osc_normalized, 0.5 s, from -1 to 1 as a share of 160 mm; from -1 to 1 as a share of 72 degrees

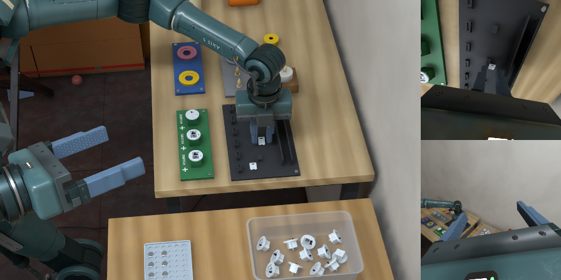R 401 -185 1280, 81 58 -7, 56 -74 37, 110. L 580 255 834, -1 0 -100, 99 13 -1, 20. Base. Camera 592 -748 1946, -8 66 -75, 100 9 -3

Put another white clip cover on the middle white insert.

[0.000, 0.000, 0.000, 0.000, 0.000, 0.000, -1.00, 0.000, 0.000, -0.072, 0.000, 0.000, 0.000, 0.64, 0.000, 0.000, 0.000]
